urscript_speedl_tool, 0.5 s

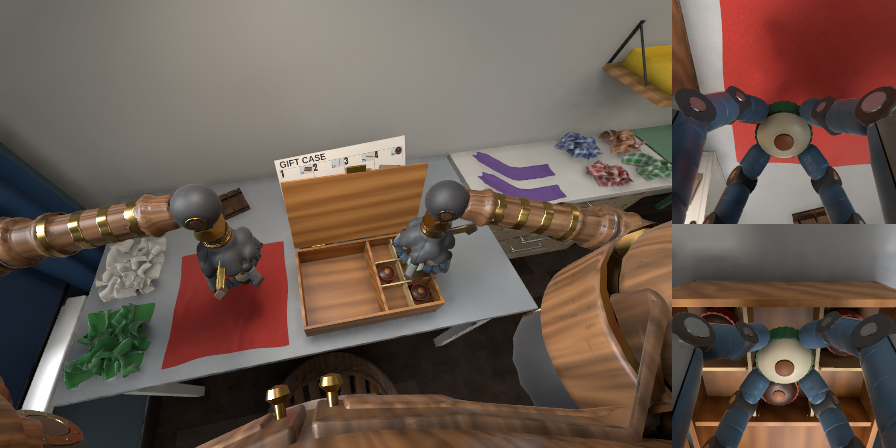R 231 692 335, 4 100 1, -56 3 -83, 44, tips 0 -30 179, 31 0 179, 0 33 179, -33 0 179. L -245 652 285, 0 100 0, -56 0 -83, 45, tips 0 32 179, 32 0 179, 0 -32 179, -32 0 178. Base. Camera 809, 0 83 56, 100 0 0

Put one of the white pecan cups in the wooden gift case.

speedl(in_tool([-0.003, 0.000, 0.021, 0.00, 0.00, 0.00]), a=5) # right
rq_move(217) # right
set_thumb([0.000, 0.000, 0.000]) # right
set_index([0.000, 0.000, 0.000]) # right
set_middle([0.000, 0.000, 0.000]) # right
set_ring([0.000, 0.000, 0.000]) # right
speedl(in_tool([0.000, 0.000, 0.000, 0.00, 0.00, 0.00]), a=5) # left
rq_move(216) # left
set_thumb([0.000, 0.000, 0.000]) # left
set_index([0.000, 0.000, 0.000]) # left
set_middle([0.000, 0.000, 0.000]) # left
set_ring([0.000, 0.000, 0.000]) # left
set_base([0.000, 0.000, 0.000])
